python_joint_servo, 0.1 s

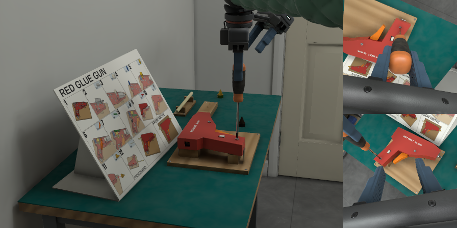R joints 130 44 -97 135 -94 58 -115, 563 1 289, 55 45 -71, 60 -80 -5, 50. L joints 137 46 -114 119 -56 86 65, 599 162 256, -1 -1 -100, 0 100 -1, 28. Torso joints 447. Base. Camera 574 1326 594, 16 -92 -36, -99 -16 -3
right.servo_j([2.264, 0.767, -1.689, 2.360, -1.641, 1.019, -1.999])
right.gripper.move(0.050)
left.servo_j([2.398, 0.795, -1.986, 2.078, -0.983, 1.493, 1.136])
left.gripper.move(0.028)
torso.move(0.447)
base.move(0.000, 0.000, 0.000)

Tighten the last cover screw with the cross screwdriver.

right.servo_j([2.264, 0.767, -1.688, 2.359, -1.639, 1.020, -2.000])
left.servo_j([2.471, 0.771, -2.078, 2.082, -0.954, 1.437, 1.631])
left.gripper.move(0.016)
